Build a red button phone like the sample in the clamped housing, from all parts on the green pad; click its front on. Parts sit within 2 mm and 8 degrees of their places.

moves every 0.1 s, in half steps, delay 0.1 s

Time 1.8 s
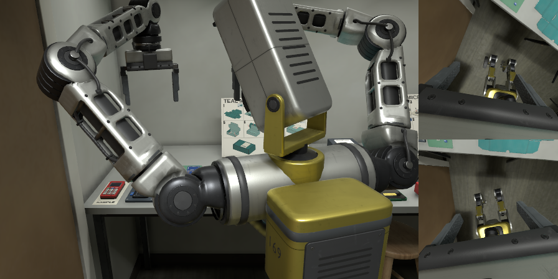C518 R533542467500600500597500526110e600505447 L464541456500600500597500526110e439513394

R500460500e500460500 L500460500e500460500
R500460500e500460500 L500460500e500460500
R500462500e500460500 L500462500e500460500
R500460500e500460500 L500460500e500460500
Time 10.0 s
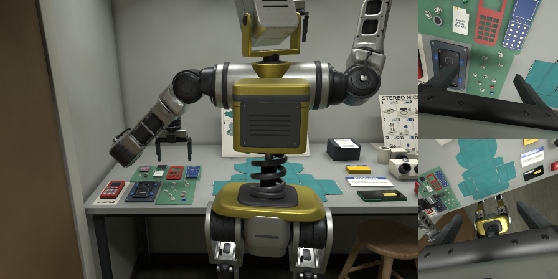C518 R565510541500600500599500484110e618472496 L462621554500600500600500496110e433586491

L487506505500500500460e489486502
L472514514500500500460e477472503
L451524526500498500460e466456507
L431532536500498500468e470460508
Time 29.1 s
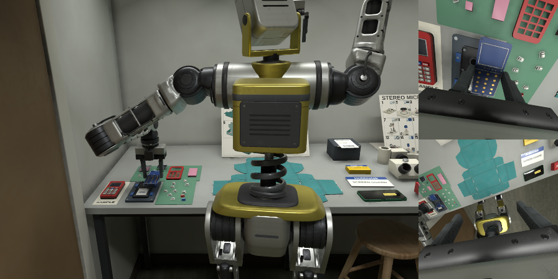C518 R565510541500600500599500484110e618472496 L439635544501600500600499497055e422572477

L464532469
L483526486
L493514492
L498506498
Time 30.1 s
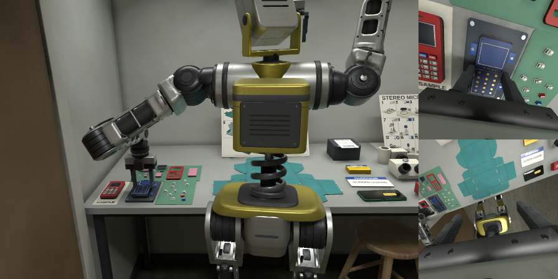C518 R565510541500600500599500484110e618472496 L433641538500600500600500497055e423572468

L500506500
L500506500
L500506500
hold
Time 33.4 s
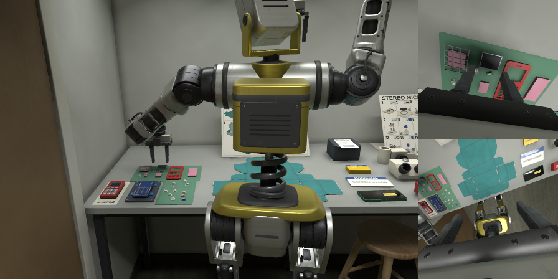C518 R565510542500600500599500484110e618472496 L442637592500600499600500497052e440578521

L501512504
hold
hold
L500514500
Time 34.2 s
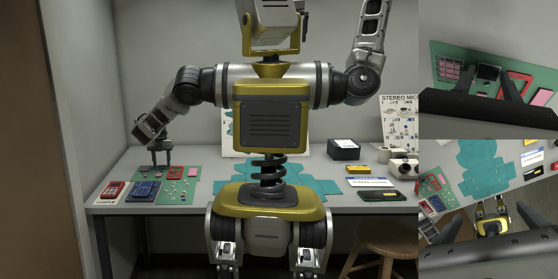C518 R565510542500600500599500484110e618472496 L442644594500600500600500497052e444580523

hold
L500500500500500500496
hold
L500500500500500500496
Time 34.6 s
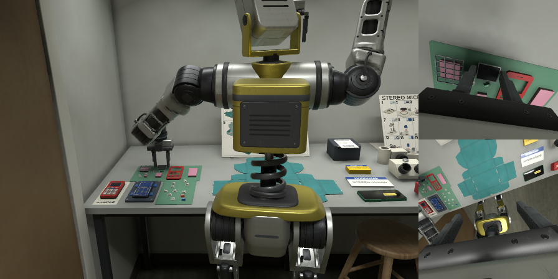C518 R565510542500600500599500484110e618472496 L442643595500600500600500497048e444580523

hold
L500500500500500500496
hold
L500492500
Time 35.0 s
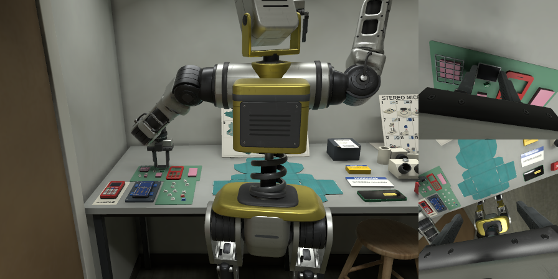C518 R565510541500600500599500484110e618472496 L442643595500600500600500497044e444580523

L500480500
L498468489
L495462468
L487466440498500498500
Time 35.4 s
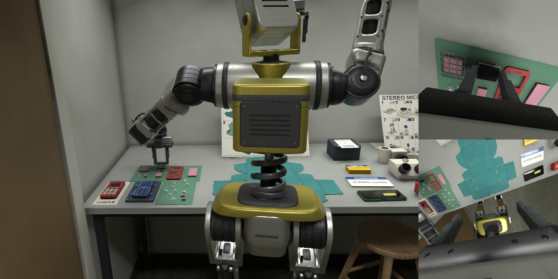C518 R565510542500600500599500484110e618472496 L442638593500600500600500497043e442579522

L483478410
L481490393
L479498389496500499500
L479502391e451466405
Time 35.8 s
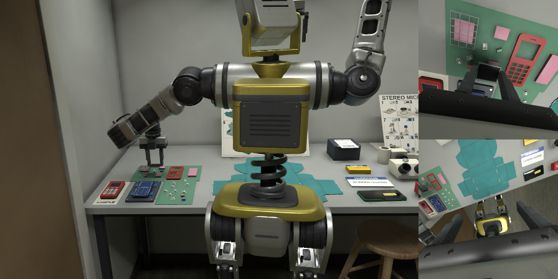C518 R565510541500600500599500484110e618472496 L438634573500600500600500497043e429576504

L481506393497500497500e471484401
L482512404e487496409
L486522425
L490526451498500500500
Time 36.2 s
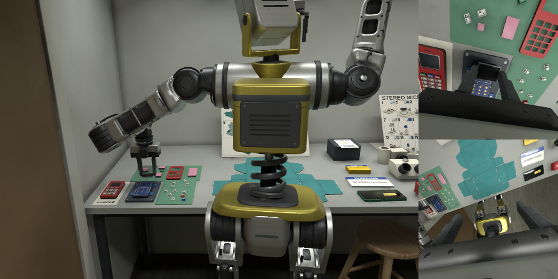C518 R565510541500600500599500484110e618472496 L434636551502600498600498497043e422572484

L493522476
L498514491
hold
hold
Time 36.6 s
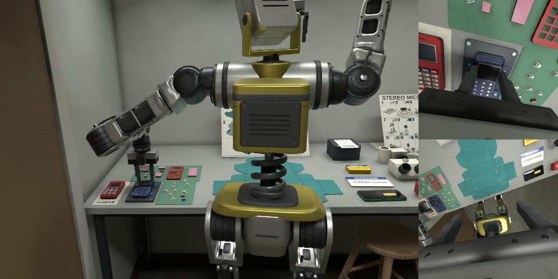C518 R565510542500600500599500484110e618472496 L434640546502600497600498497043e422573477

hold
L500504500
L500506502
L500506502
L498506500
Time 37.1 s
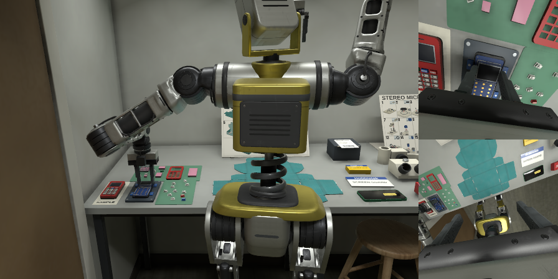C518 R565510541500600500599500484110e618472496 L433641547502600498600498497043e423573478

L498504502
L495502505
L497502503502500502500
L500502500505500503500
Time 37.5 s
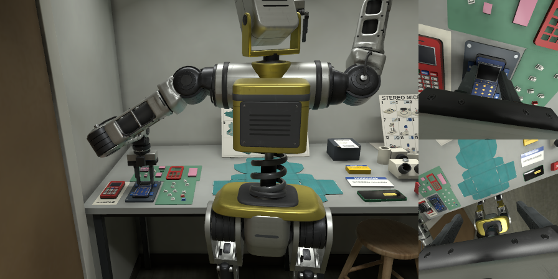C518 R565510541500600500599500484110e618472496 L433642547502600497600498497043e423573478

L500502498505500503500
hold
hold
hold
hold
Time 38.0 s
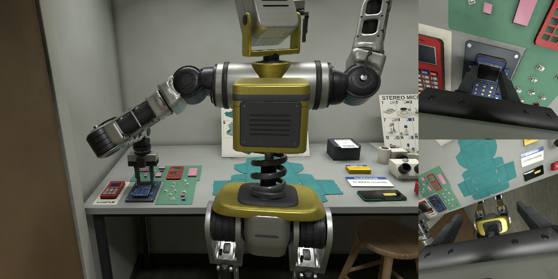C518 R565510541500600500599500484110e618472496 L433642547500600500600500497043e423573477

hold
hold
L500502500
hold
hold
L500502500500500500510
L500502500500500500505
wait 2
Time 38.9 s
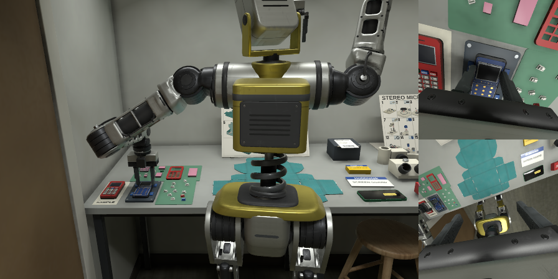C518 R565510542500600500599500484110e618472496 L433642547500600500600500497048e423573477

L500496500
L500490500
L500484500
L500482500
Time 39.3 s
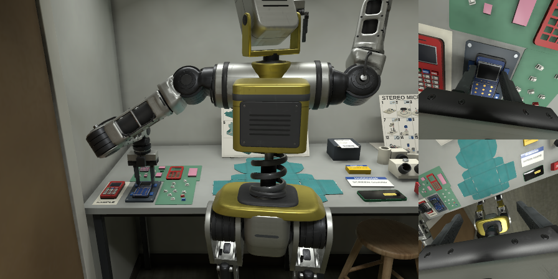C518 R565510542500600500599500484110e618472496 L433640547500600500600500497048e423573476

L500486498
hold
hold
hold
L496488520500500500510
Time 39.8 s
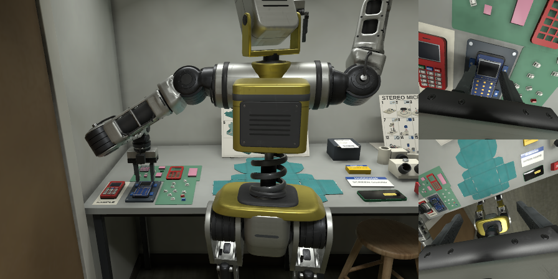C518 R565510541500600500599500484110e618472496 L433638547500600500600500497048e422572476

L491478543
L484482570
L482490592
L478494602
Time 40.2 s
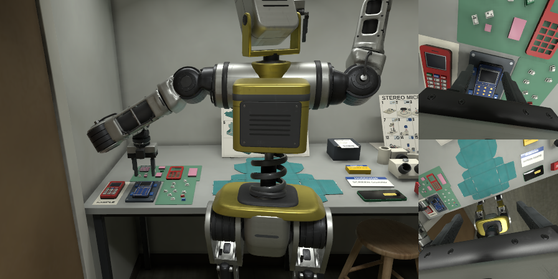C518 R565510541500600500599500484110e618472496 L431635558500600500600500497058e422572490

L478498602
L480504602
L480508600
L484516581
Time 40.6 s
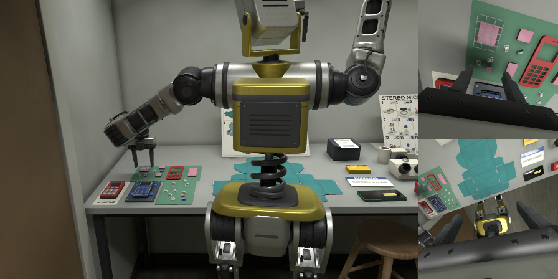C518 R565510541500600500599500484110e618472496 L426635578500600500600500497058e428574506

L490522555
L495524530
L499522512
hold
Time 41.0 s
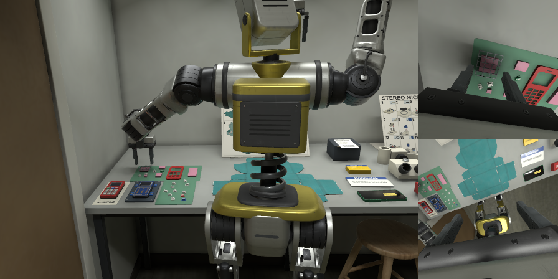C518 R565510542500600500599500484110e618472496 L423639591500600500600500497058e437575521

hold
hold
L500516502
L500528502
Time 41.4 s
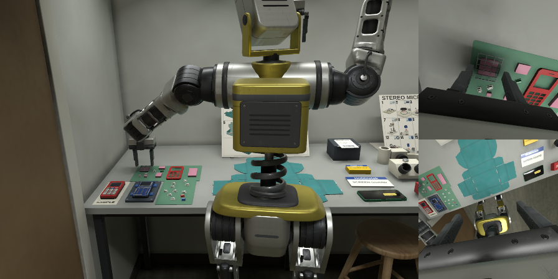C518 R565510541500600500599500484110e618472496 L423640591500600500600500497058e438575521

L500520500
hold
hold
hold
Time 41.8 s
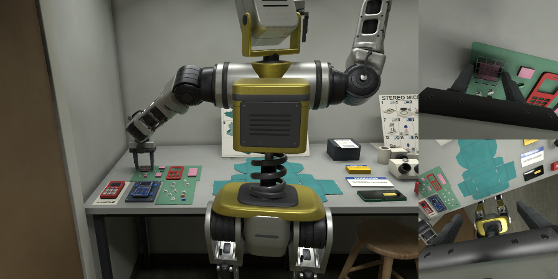C518 R565510541500600500599500484110e618472496 L423644591500600500600500497058e440576522

hold
hold
L500500500500500500497
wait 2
L500500500500500500497
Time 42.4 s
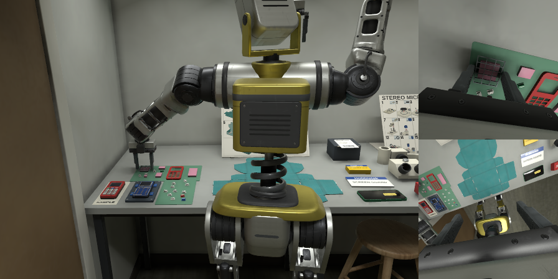C518 R565510541500600500599500484110e618472496 L423644591500600500600500497055e440576522

hold
L500500500500500500497
hold
L500500500500500500497
L500492500
L500480500
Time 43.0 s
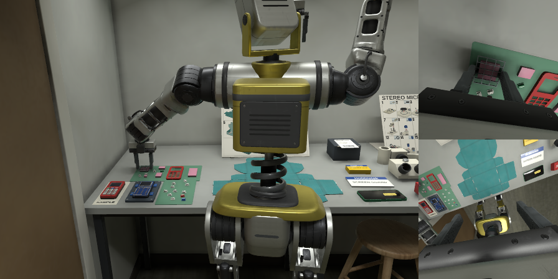C518 R565510541500600500599500484110e618472496 L423644591500600500600500497052e440576522

L502468490
L505460468
L507464440
L512478410498498498500
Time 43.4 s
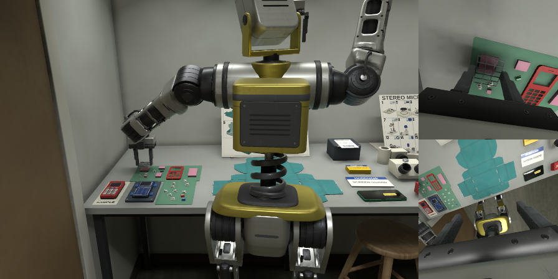C518 R565510542500600500599500484110e618472496 L424636587499600501600501497052e432575512

L517488395
L517494393498500498500
L519498396497502497500e472490404
L519502394e491506402
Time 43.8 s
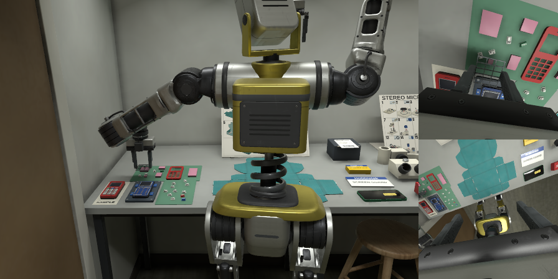C518 R565510541500600500599500484110e618472496 L427634565500600500600500497052e422571490

L518506389e499506395
L514508388
L513514396
L509522420498498498500
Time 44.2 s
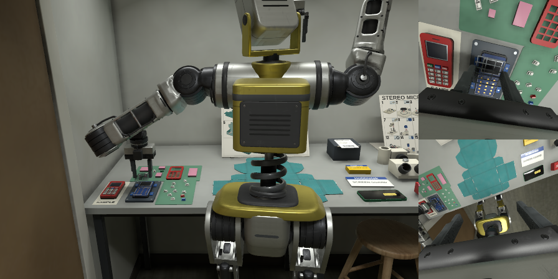C518 R565510541500600500599500484110e618472496 L431635544501600499600499497052e423572473

L507528448
L504524474498500500500
L500516490
L499508496
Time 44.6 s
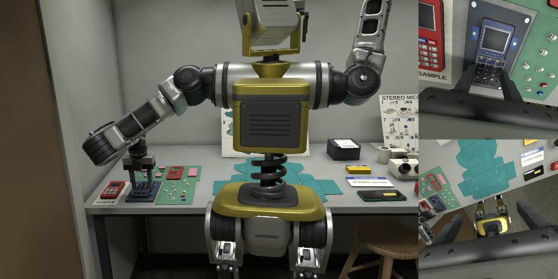C518 R565510541500600500599500484110e618472496 L433640531502600499600498497052e426573461

hold
hold
L500504500
L500508500
